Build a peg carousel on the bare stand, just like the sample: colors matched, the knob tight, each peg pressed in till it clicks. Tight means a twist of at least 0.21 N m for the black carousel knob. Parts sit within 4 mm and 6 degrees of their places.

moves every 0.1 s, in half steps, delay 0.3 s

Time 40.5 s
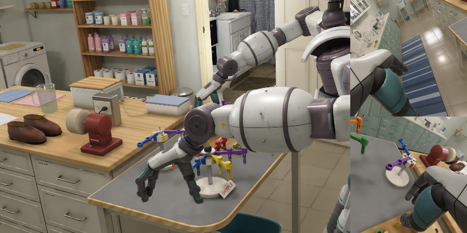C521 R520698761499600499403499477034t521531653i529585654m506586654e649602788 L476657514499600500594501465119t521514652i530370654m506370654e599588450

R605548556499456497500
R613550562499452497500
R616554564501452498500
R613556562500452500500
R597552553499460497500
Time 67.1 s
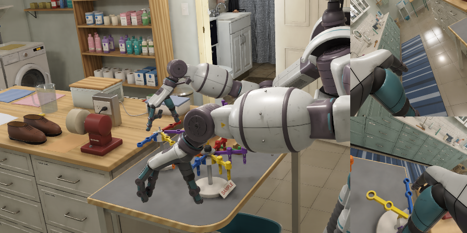C521 R465687723503600500410503457085t521486651i521628653m508554593e588676743 L476657514499600500594500465119t521514652i530370654m506370654e599588450

R503432499t500511500i500491500
R509424504499504502500t500511500i500494499
R524434507495510504500t500511500i500494499
R557466516490522508500t500511500i500493499
R589496523484532513500t500511500i500491500
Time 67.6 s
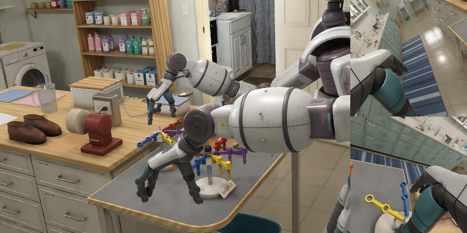C521 R465678724503600501410503457061t521503653i522615656m508554593e583676740 L476657514500600500594500465119t521514652i530370654m506370654e599588450

R610524530478538514500t500510500i500490500e642568516
R618532533475540515500t500509500i500489500e670550533
R616536532476540513500t500508500i500489500e689518554
R612540529476540510500t500508500i501489500e698488562
R604538526474538509500t500508500i501489500e695464560
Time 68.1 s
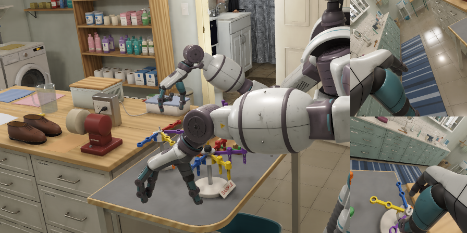C521 R480671727494599491403492477038t521520653i522603655m508554593e600684744 L476658514500600500594500465119t521514652i530370654m506370654e599588450

R596540523475532507500t500498500i500498500e680450549
R587542522477528506500t501506499i501492499m500500498e658454529
R581544520477526506500t500501500i500498500m500501500e640472502
R578550520477526506500t500504500i500495500m500500501e627492479
R580556522478526504500t500504499i500495499m500500501e614524445
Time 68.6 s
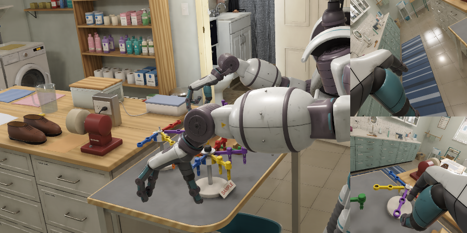C521 R507680734479595476403481513020t521530653i523587655m508554593e648680757 L476657514499600500594501465119t521514652i530370654m506370654e599588450

R583558521476526503500t500499500i500499500e607536423
R587562522474528502500t500501500i500498500
R593570523473530501500t500508498i501492498m500500497
R601580524468530500500t500501500i500501500m500500501
R602588525467530499500i500503501m500500501
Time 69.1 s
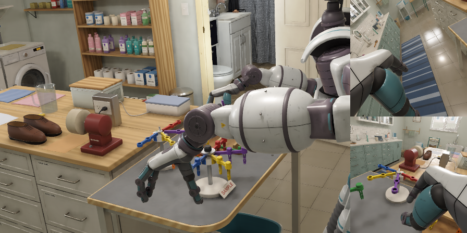C521 R527692738467587463409482538013t522534653i523581654m508554593e680681749 L476657514500600500594500465119t521514652i530370654m506370654e599588450

R592596522471526499500
R572602519477520498500
R546588510484512499500
R523566506
R508536503498502499500
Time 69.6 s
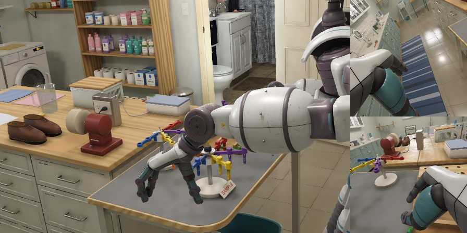C521 R551711744456575451422495563013t522535653i523582655m509554593e706685725 L476657514499600500594501465119t521514652i530370654m506370654e599588450

R502516501
hold
R501500498
hold
hold
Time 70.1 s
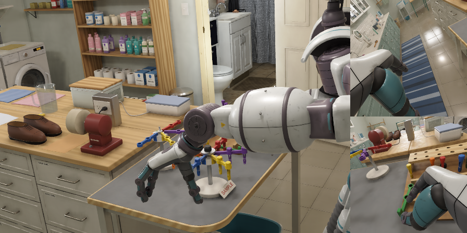C521 R557725746453571448426501567013t522535653i523583655m509554593e711685718 L476657514500600500594500465119t521514652i530370654m506370654e599588450

R495506497
R489512492
R481518485
R477522481
R478524480499500502500
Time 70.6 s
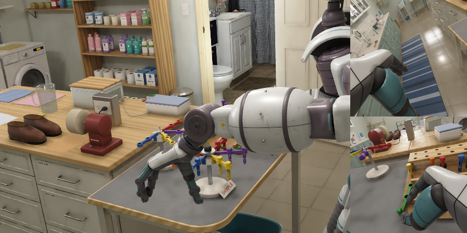C521 R557726745453571448426501567013t522535653i523583655m509554593e711686718 L476657514500600500594500465119t521514652i530370654m506370654e599588450

R481522482
R486516488
R491510492
hold
hold
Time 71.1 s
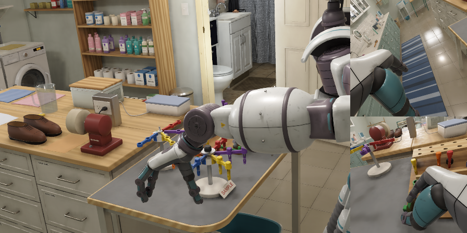C521 R552731741453571448426501567013t522535653i523583655m509554593e706690715 L476657514500600500594500465119t521514652i530370654m506370654e599588450

Ri499500500
R500502500
hold
Rt500501501i500497500
Rt500504501i501494500
Rt500504500
Rt500506500i501494500
Rt500506500i500494500
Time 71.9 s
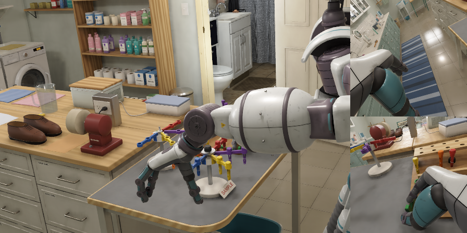C521 R551732740452571448426500567013t522534653i523582655m509554593e705691714 L476657514500600500594500465119t521514652i530370654m506370654e599588450

Ri500494500
Rt500505500i501494500
Rt500502499i501498499
Rt501510497i502490497m500500498
Rt502519493i503482493m500499496
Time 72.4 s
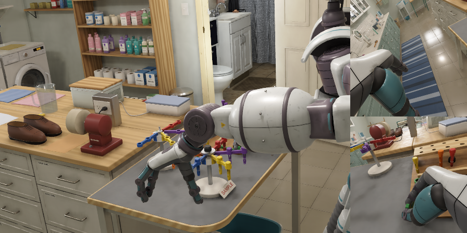C521 R551732740453571448426500567001t522542654i524573655m509554593e705691714 L476657514500600500594500465119t521514652i530370654m506370654e599588450

Rt502525491i504476490
Rm500500496
R500498500i503476490m500500496
R500488500t505523492m500500496
R500474500m500500496
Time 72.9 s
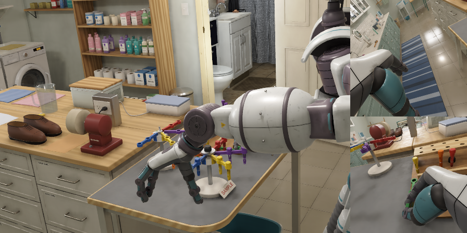C521 R551732740453571448426501567000t521545653i526571655m509554590e705691714 L476657514500600500594500465119t521514652i530370654m506370654e599588450

R500450500502500501500
R501434503504500498500i501476489m500500496e502494508
R504434508513498492500e497492518
R507446517524498483500t507523491m500500497
R513468526539496471500i503476490m500501498
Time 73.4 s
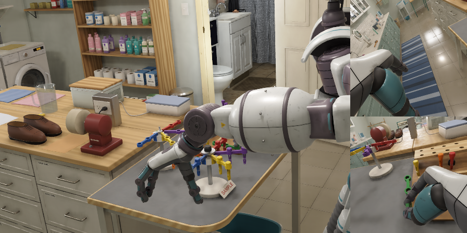C521 R551727740452571448426500567000t520546653i528570655m509554584e706691715 L476657514500600500594500465119t521514652i530370654m506370654e599588450

R515482535552496463500
R519496540559494458500m500502498
R518500541561494455500
R518502541560494452500
R518504541561494450500
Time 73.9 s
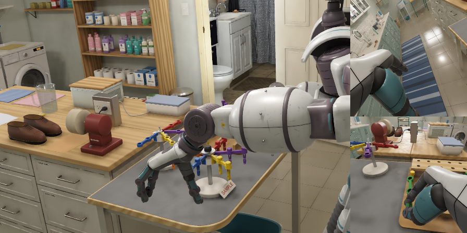C521 R554717746468589468425496565000t521545653i527570655m509555580e704688723 L476657514500600500594500465119t521514652i530370654m506370654e599588450

R519506540561494450500t507522492
R519508540561494450500
R519512540559494451500
R520518538553494452500
R516528530543496459500
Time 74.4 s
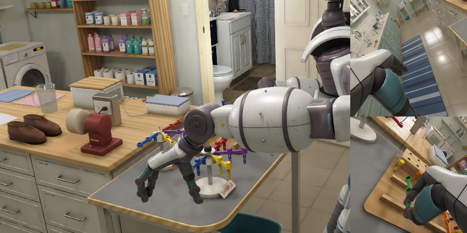C521 R560718759507598519419494559000t521546653i528571655m509556578e693682740 L476657514500600500594500465119t521514652i530370654m506370654e599588450

R511536522531498470500
R506536512517498483500t508523491
R502530504507498493500
R500516500
hold
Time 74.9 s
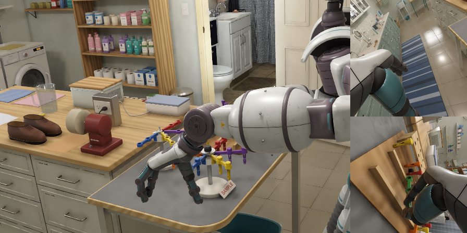C521 R566722769536574557416499555000t522546653i528571655m509556578e680681748 L476657514500600500594500465119t521514652i530370654m506370654e599588450

R500502500
hold
hold
hold
R500504500
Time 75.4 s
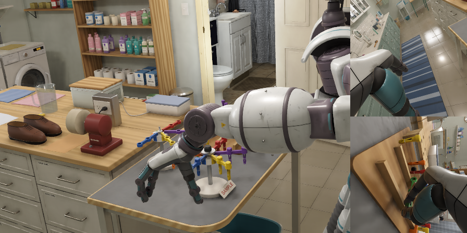C521 R566725770538571560416500554000t524545653i528571655m509556578e680682748 L476657514500600500594500465119t521514652i530370654m506370654e599588450

R500506500
R500510500
R500508500
hold
R500502500
hold
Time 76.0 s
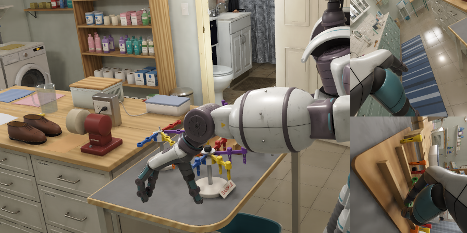C521 R566727770538571559416500554000t525545653i528570655m509556578e680682747 L476657514500600500594500465119t521514652i530370654m506370654e599588450

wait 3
R502502501501502498500
R502506501
R500508500
R500508500
R500508500
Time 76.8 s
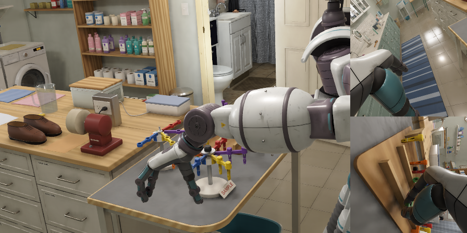C521 R566728770539570560416500554000t525545653i528570655m509556578e680683747 L476657514500600500594500465119t521514652i530370654m506370654e599588450

R500508500
R499506502
hold
hold
hold
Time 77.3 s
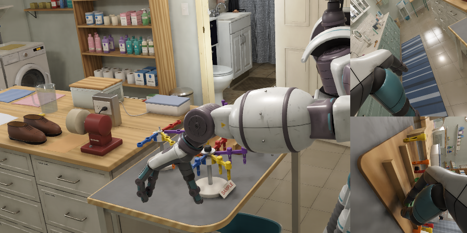C521 R566730769539570560416500554000t526544653i528570655m509556578e680683746 L476657514500600500594500465119t521514652i530370654m506370654e599588450

Rt502512496i500487495
Rt500499500i500499500
Ri500501500
hold
Rt500501500i500502500
Rt500500499i500502500
Rt500497499i500507500m500500501
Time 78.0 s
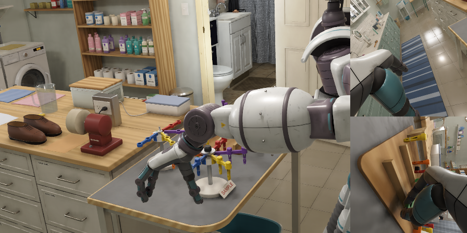C521 R566730770539570560416500554002t525541654i527570655m509556578e680683746 L476657514500600500594500465119t521514652i530370654m506370654e599588450

Rt498493499i498513500m500499506
Rt497492499i497515500m500499507
Rt497496500i496516501m500500507
Rt498500500i496516502m500500507
Ri495515502m500500506
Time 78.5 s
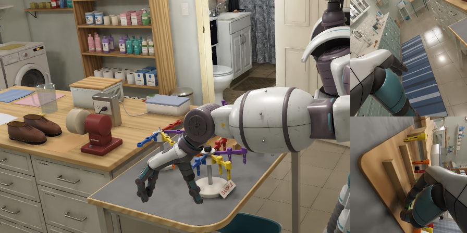C521 R567730770539570559416500555006t525538653i527572653m509556580e680684746 L476657514500600500594500465119t521514652i530370654m506370654e599588450

Ri494511502m500499505
Rm500500502
Ri496506501m500500502
Ri497505501
Ri497503501
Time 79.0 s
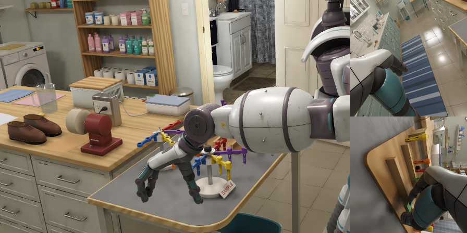C521 R566730770539570559416500554015t522534653i523585654m509555591e680683746 L476657514500600500594500465119t521514652i530370654m506370654e599588450

hold
Ri497502500
hold
Ri497501500
hold
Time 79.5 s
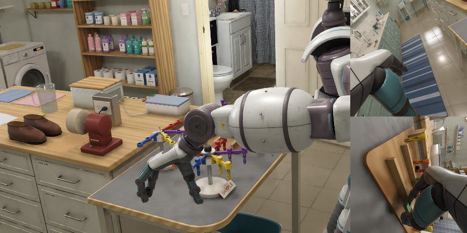C521 R566729769539570560416500554015t522535653i522585656m509555593e680684746 L476657514500600500594500465119t521514652i530370654m506370654e599588450

Ri498500500
hold
R502504501i498500500
Ri498500500
R500502500i498499499
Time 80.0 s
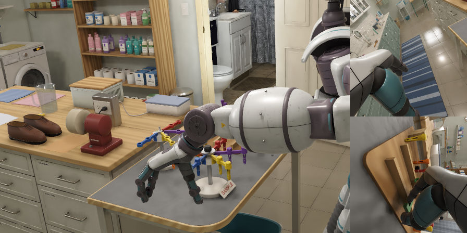C521 R566729770539570560416500554014t522535653i522584656m509555593e680684746 L476657514500600500594500465119t521514652i530370654m506370654e599588450

R497498498
R493492493i498499499e494498505
R492484487i499499500
R491480484i500499500
R491482482
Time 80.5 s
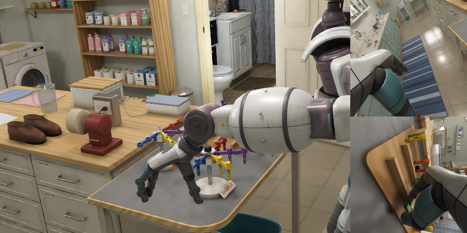C521 R566730769539570560416500555014t522534653i523583655m509555593e679684746 L476657514500600500594500465119t521514652i530370654m506370654e599588450

R489482485
R492488490
R496494495
R499498497
hold
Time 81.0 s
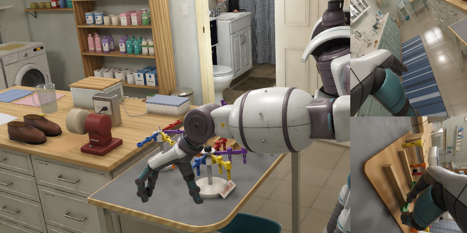C521 R564725766539570560416500554013t522534653i523582655m509555593e676685746 L476657514500600500594500465119t521514652i530370654m506370654e599588450

hold
Rt499499501i500502501m500499501
Rt499489503i500514503m499501514
Rt499472503i499530502m498513538
Rt500464500i502535499m497548555
Rt501464496i506531496m498571544
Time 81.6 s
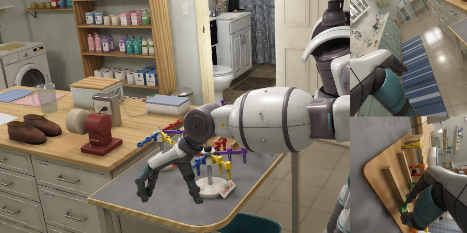C521 R563724765539570560416500555015t521534653i523583656m509554594e676685746 L476657514500600500594500465119t521514652i530370654m506370654e599588450

Rt501477496i507520496m499561521
Rm500528503
Rt500496499i502503499m500511500
hold
hold
